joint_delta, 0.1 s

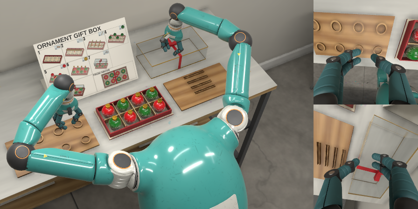R joints 139 69 -105 77 115 -84 10, 608 -268 138, 4 2 -100, 93 38 5, 29, tips 0 -23 145, 12 22 147, -12 22 147. L joints 118 95 -70 120 -72 97 -36, 430 300 132, 1 4 -100, 0 -100 -4, 23, tips 0 21 145, 12 -19 146, -12 -19 147. Torso joints 360. Base. Camera -585 524 1543, 53 -33 -79, -47 -88 5

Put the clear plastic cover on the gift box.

R483473499405500488526499t500500500i500500500m500500500 Lt500500500i500500500m500500500 B500500500
